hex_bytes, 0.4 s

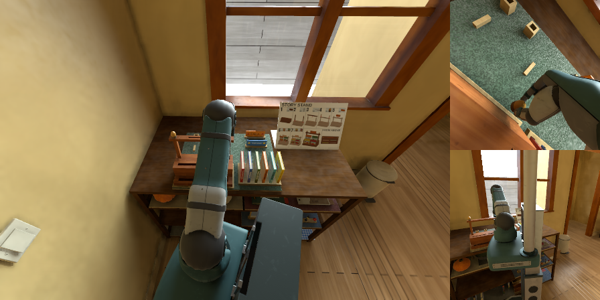R 5 776 684, 1 87 -50, 2 50 87, 7, tips 15 30 124, 15 61 125, 7 44 64. Base. Head -70 47. Camera 843, 0 73 68, 100 0 0

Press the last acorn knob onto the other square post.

7E05CE42F79C82884CFFF800800800800800800800800800800800800800800
